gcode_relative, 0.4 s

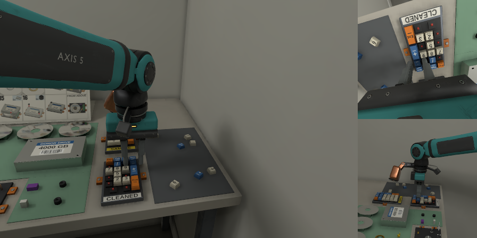R 564 151 35, 0 0 -100, -77 64 0, 25. Camera 255 -191 379, 74 51 -45, 60 -80 7

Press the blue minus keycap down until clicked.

G91 G1 X13.3 Y-10.1 Z-3.3
